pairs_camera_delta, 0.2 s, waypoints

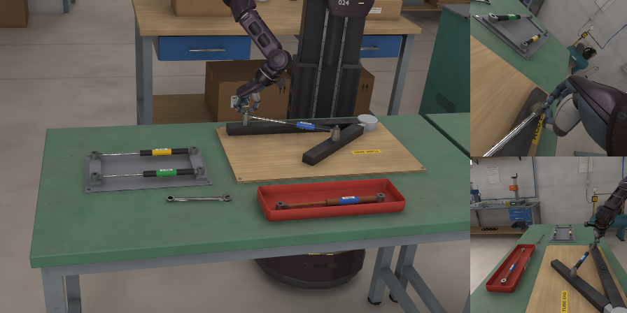R 33 -137 1869, -6 88 48, -99 1 -14, 2, tips 10 28 90, 15 48 91, 6 38 52, -8 34 48, -18 34 43. Base. Camera 843, 6 -87 -48

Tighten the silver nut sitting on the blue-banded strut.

position x=+3 y=+1 z=-3 rotation rx=-1.0 ry=+13.6 rz=+7.4 grip=-2 thumb thumb_x=+8 thumb_y=+17 thumb_z=-10 index index_x=+4 index_y=-16 index_z=-11 middle middle_x=+0 middle_y=+0 middle_z=+0 ring ring_x=+0 ring_y=+0 ring_z=+0 little little_x=+0 little_y=+1 little_z=-1 | base forward=+0 left=+0 turn_left=+0.0
